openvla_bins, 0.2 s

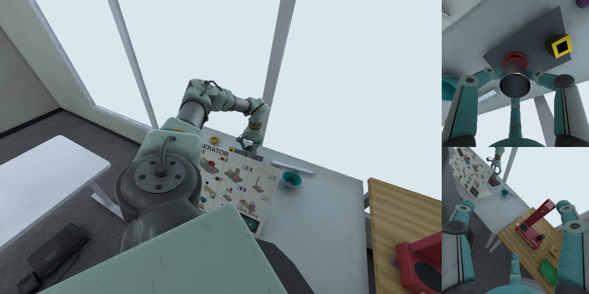R 434 313 34, -2 -33 94, 100 4 3, 142, tips 0 -82 147, 71 41 147, -71 41 147. L 151 15 868, 0 72 69, -91 -28 29, 48, tips 0 31 146, 27 -16 146, -30 -17 146. Base. Head 63 44. Camera 687, 0 -72 -70

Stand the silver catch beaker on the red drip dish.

128 128 128 128 128 128 255 128 128 128 128 128 128 128 128 128 128 131 131 128 128 128 59 128 128 128 128 128 128 128 128 128 128 128 128 128 128
